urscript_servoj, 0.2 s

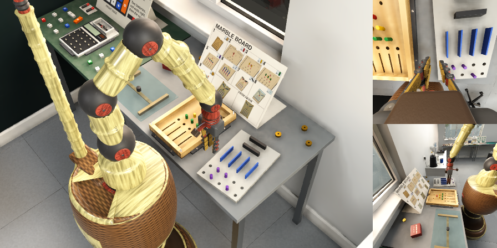R joints 19 -4 40 120 3 24 -23, 371 -111 84, 1 2 -100, 1 -100 -2, 25. Torso joints 160. Camera -386 -840 1499, 42 48 -77, 71 -70 -5
servoj([0.3334, -0.0782, 0.6995, 2.0980, 0.0553, 0.4124, -0.3985])
rq_move(207)
set_torso([0.160])

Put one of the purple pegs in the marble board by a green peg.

servoj([0.4677, -0.0775, 0.7028, 2.1028, 0.0092, 0.4043, -0.5169])
